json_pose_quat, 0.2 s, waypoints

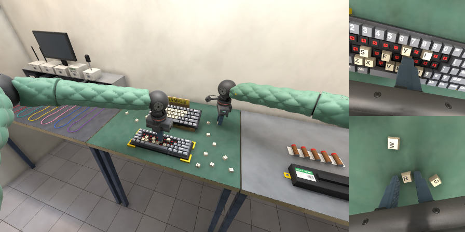R 870 -130 18, 0 0 -100, 100 5 0, 28. L 656 167 44, 0 0 -100, -17 -99 0, 0. Camera 151 15 572, 79 13 -60, 16 -99 0
{"right": {"position": [0.870, -0.130, 0.018], "rotation": [0.001, -0.689, -0.725, 0.000], "gripper": 0.028}, "left": {"position": [0.656, 0.167, 0.044], "rotation": [0.001, -0.996, 0.085, 0.002], "gripper": 0.000}}

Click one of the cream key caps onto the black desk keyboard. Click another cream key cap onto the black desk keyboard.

{"right": {"position": [0.870, -0.129, 0.014]}, "left": {"position": [0.654, 0.167, 0.037]}}
